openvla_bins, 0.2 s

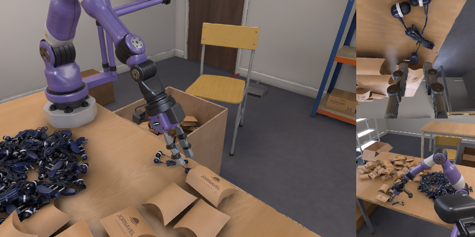R 12 85 584, 41 89 22, 56 -43 71, 23. Camera 1171, 1 -85 -52

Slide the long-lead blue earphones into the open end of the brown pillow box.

115 124 133 129 74 95 82
